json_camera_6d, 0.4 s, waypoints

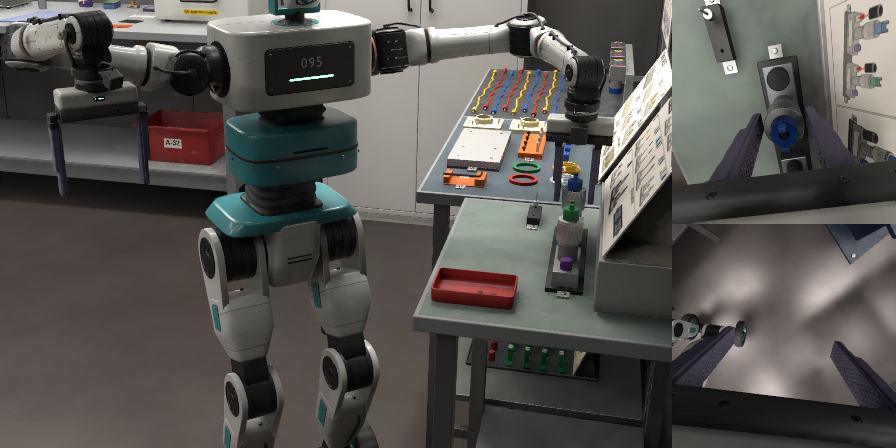R -398 -72 1611, 1 93 37, -89 17 -42, 128. L 490 -58 1929, 1 93 37, 96 10 -27, 56. Base. Camera 771, -1 -93 -37
{"right": {"position": [-0.398, -0.072, 1.611], "rotation": [0.450, 0.327, -0.831, -0.893, 0.172, -0.416], "gripper": 0.128}, "left": {"position": [0.490, -0.058, 1.929], "rotation": [0.289, -0.358, 0.888, 0.957, 0.100, -0.271], "gripper": 0.056}, "base": [0.000, 0.000, 0.000]}

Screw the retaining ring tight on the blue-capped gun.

{"right": {"position": [-0.398, -0.072, 1.611], "rotation": [0.450, 0.327, -0.831, -0.893, 0.172, -0.416], "gripper": 0.128}, "left": {"position": [0.490, -0.058, 1.929], "rotation": [0.293, -0.357, 0.887, 0.956, 0.101, -0.275], "gripper": 0.016}, "base": [0.000, 0.000, 0.000]}
